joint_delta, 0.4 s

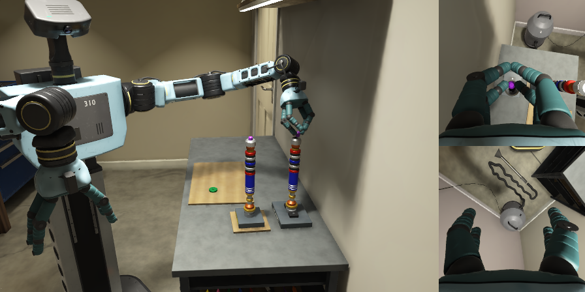R joints 108 36 -96 82 -76 96 136, 529 -172 313, 0 0 -100, 0 100 0, 112, tips 19 -66 131, 19 66 131, -19 66 131, -19 -66 131. L joints 84 80 -65 69 -73 80 -133, 536 527 338, 51 -31 -80, -52 -85 0, 0, tips 19 5 131, 19 -8 130, -19 -13 131, -19 13 131. Torso joints 695. Base. Camera 1080 -300 658, -70 62 -36, 67 74 -2

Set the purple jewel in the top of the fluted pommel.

R500500500499500500499500 L488518498511513492490500t500498499i500503498m500506498r500494498 B500500500
